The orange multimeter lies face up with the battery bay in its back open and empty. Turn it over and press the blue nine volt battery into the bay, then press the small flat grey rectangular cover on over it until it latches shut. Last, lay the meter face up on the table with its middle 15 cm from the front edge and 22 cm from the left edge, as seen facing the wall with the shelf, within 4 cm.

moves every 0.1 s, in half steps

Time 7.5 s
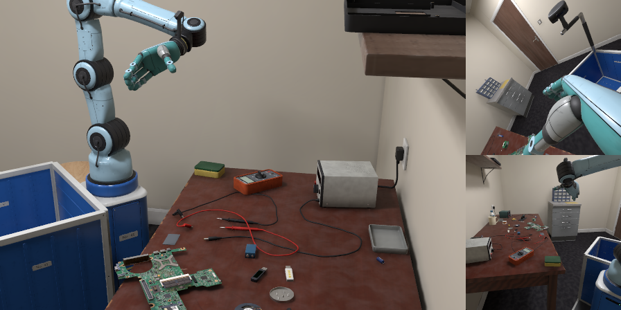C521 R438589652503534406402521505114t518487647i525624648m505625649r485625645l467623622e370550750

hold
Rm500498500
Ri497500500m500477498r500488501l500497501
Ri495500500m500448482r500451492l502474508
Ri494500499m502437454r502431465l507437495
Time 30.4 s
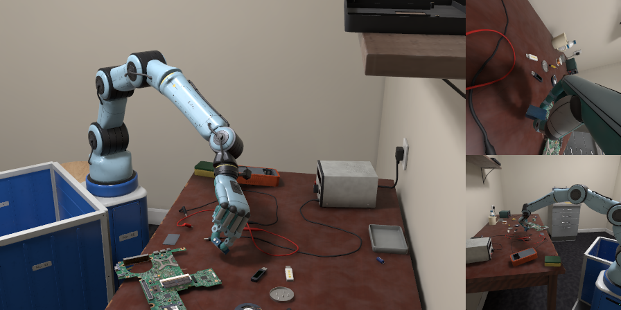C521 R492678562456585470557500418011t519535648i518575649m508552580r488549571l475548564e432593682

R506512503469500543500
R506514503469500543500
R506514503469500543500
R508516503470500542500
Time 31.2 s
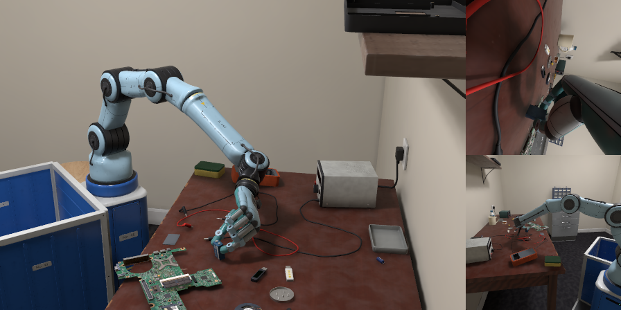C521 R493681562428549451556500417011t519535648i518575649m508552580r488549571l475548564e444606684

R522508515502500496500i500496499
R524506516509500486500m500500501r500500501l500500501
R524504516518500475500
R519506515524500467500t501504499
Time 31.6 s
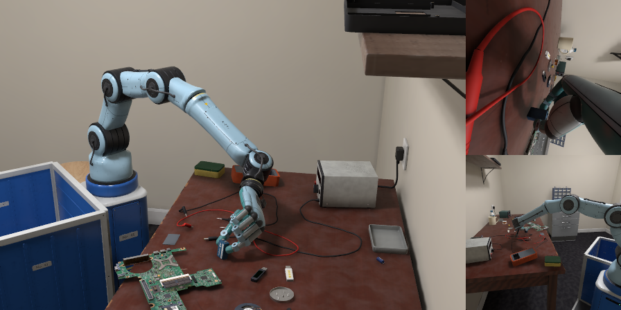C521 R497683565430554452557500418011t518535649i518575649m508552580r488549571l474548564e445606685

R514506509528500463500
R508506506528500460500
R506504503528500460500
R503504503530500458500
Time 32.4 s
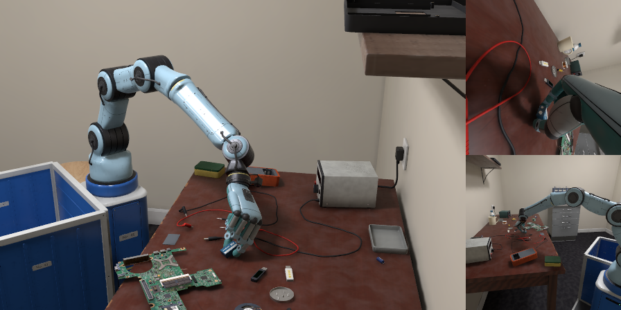C521 R500686567460588473557500418011t519535648i518575649m508552580r488549571l474548565e435596683

R499500499510500485500t500505499
Rt500504499i500496499l501500500
Rm500500501r500500501l500500501
hold
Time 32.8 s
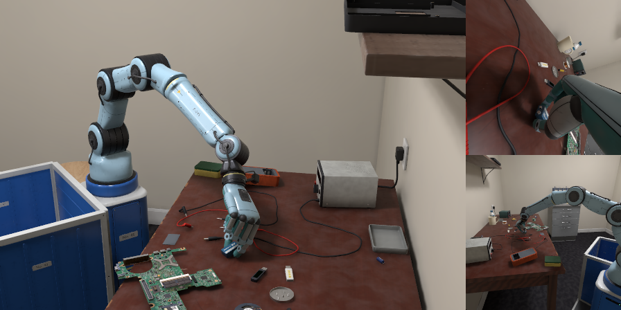C521 R501687567466591477557500418011t519535648i518575649m507552580r488550571l475548564e434595682

hold
Rt500502499i500498499
Rt500500501i501500500m500500499r500500499
Rt500499500i500501500
hold
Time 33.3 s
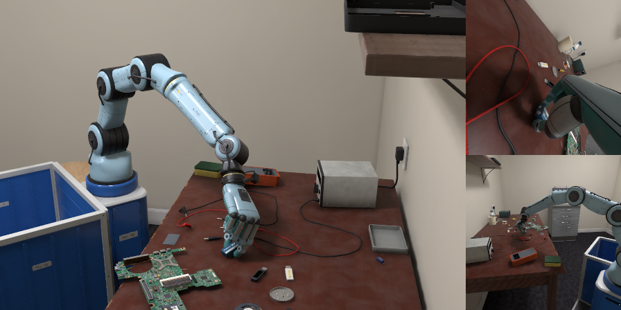C521 R501687567466591477557500418012t519534649i519576649m507552580r488550571l474548565e434595682

Rt500499500i499501500
Rt500498500i499501500
Rt500494500i499505500m500500501r500500501
Rt500493500i500506500m500499504r500500502l500500502
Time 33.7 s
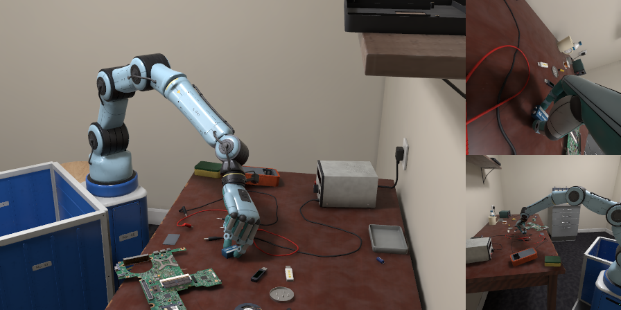C521 R500687567466591477557500418016t518531648i518578649m508552580r488550571l474548565e434595682

Rt500496500m500500506
Rm500500506r500500502l500500502
Rt500501500m500500503r500500502l500500502
Rm500500503r500500502
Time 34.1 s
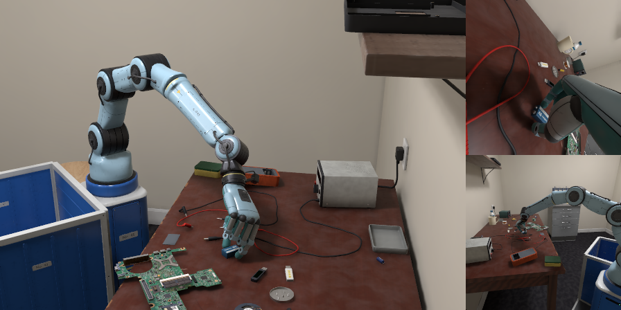C521 R500687567466591477557500418022t518527648i518583650m508551586r488550574l474548568e434595682

R500496500r499500502l500500502
R500488500502500496500r499500502
R499482499506500492500
R497476497512500483500r500499502l501499501
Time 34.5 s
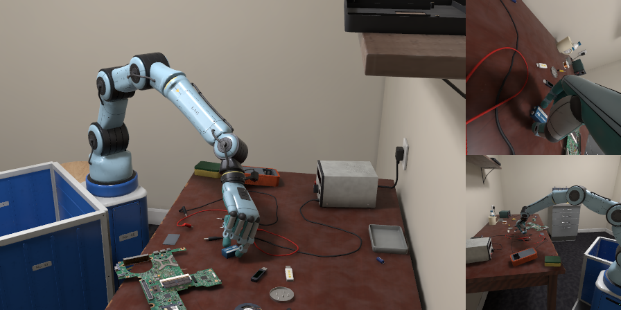C521 R501685567469593479557500418021t518528648i518583650m508551588r488550577l474548569e433594682

R496476496518500475500
R493478496524500467500
R492482494525500463500r500499501l501499501
R493486493527500461500
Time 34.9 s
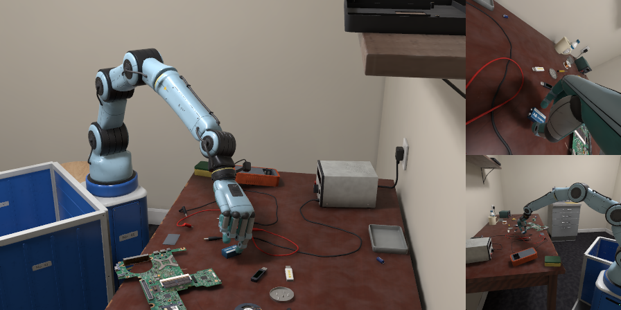C521 R500682567485598490557500418021t518528648i518583650m508551588r488548578l475546571e429591680

R496488493524500467500
R496490493518500472500
R499492496510500482500
hold
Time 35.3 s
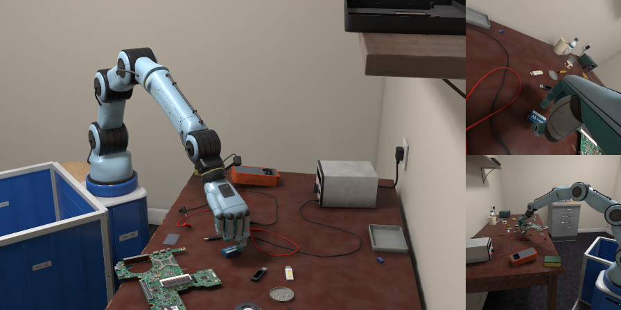C521 R501681567499600499557500418021t518528648i518583650m508551588r488548579l475546571e425589677

hold
hold
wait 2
Rt499496501i499506501
Rt499484502i499519502
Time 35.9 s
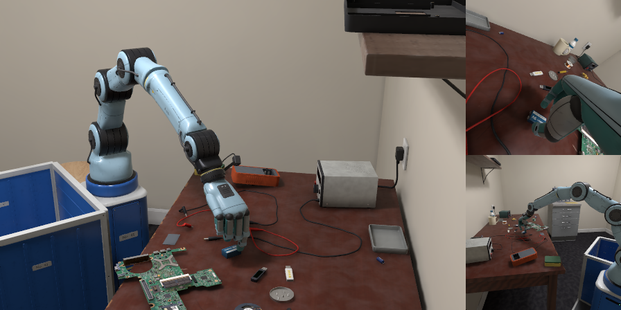C521 R501681567500600499557500418023t518527649i518584650m508551588r488548579l475546571e424589677

Rt499470501i499532500
Rt500467498i500532497
Rt500476496i501521496
hold
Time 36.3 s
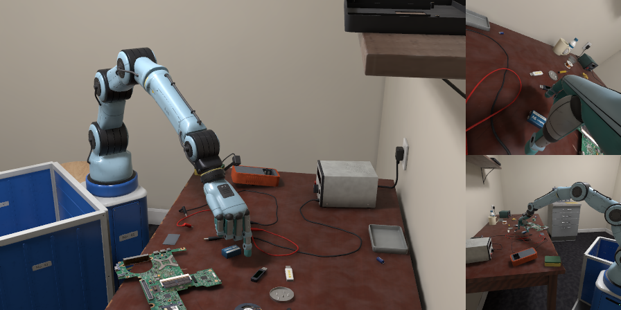C521 R501681567500600499557500418077t517492648i517622648m508551588r488548579l475546571e424589677

hold
hold
hold
Rt501500500
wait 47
Rt500506501i500494502
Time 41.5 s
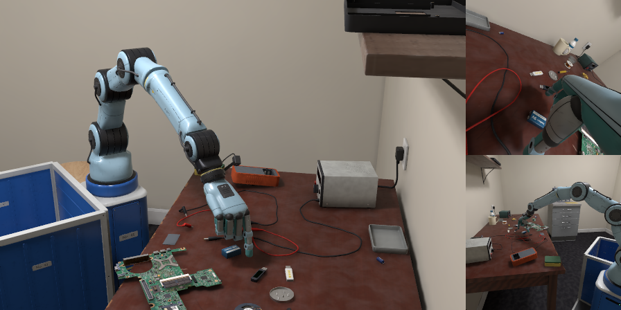C521 R501681567500600499557500418082t518488647i518624648m508551588r488548579l475546571e424589677

Rt500509501i500490502
R499500501t500511501i500488501
Rt500510500i500489500
Rt500510500i500491500
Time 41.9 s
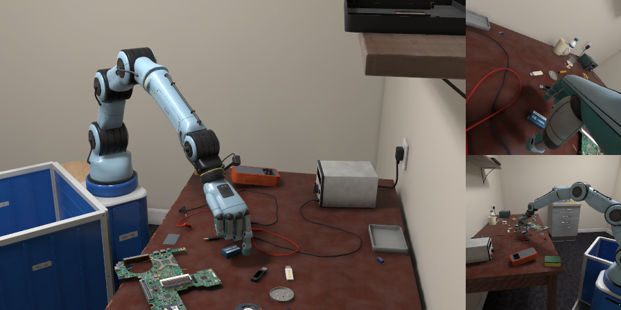C521 R501681567500600499557499418061t518501648i518609649m508551588r488548579l475546571e424589677

Rt500511500i500490500
Rt500509498i500490494
Rt500510491i500490489
Rt500511484i500491485
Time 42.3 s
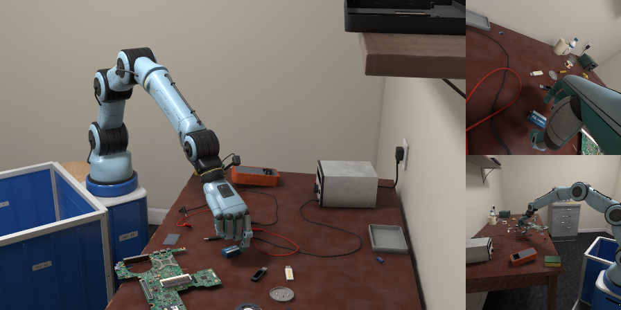C521 R501681567500600499557500418039t519516643i518594641m508551588r488548579l475546571e424589677

Rt501509483i502492486
Rt501507489i502492492
Rt501508495i501497496
Rt500504498i500497499
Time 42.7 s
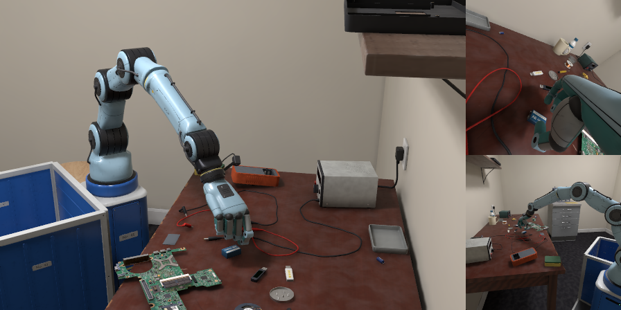C521 R501681567500600499557500418024t520526628i520586629m508551588r488548579l475546571e424589677

Ri500497500
hold
Ri500499500
R500500500t500502500i500498499m500500499r500500499l500501499
Rt500500501i500499500m500501500r501500500
R500502500i500499500
Rt501501500i500501500m500500501r500500501l500500501
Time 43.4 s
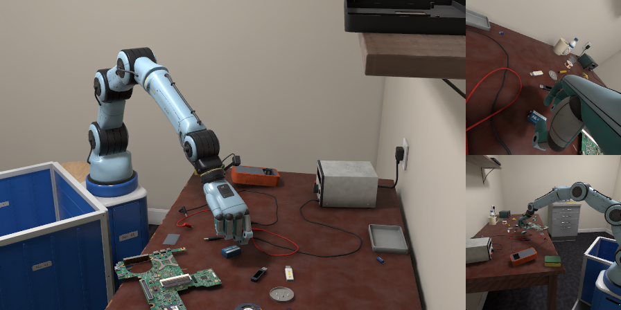C521 R501681567500600499557500418022t519527628i520582629m508552588r489548578l474547570e424589677

R500502500
Rt500501500
R501502501
hold
R501502501
R500502500
R500502500
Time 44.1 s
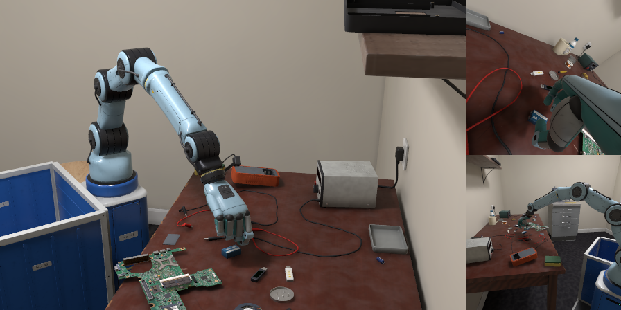C521 R501681567500600499557500418021t520529628i520583629m508552589r488548579l474547571e424589677

R500502500
hold
R501502501
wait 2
R500502500
hold
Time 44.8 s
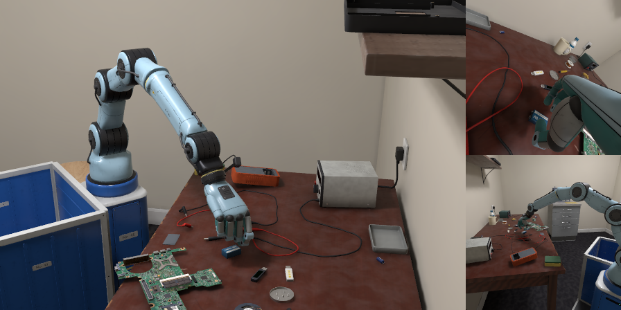C521 R501682567500600499557500418021t520529628i520583629m508552589r488548579l474547571e425590677

R500502500
R500502500
R501502501
hold
R501502501
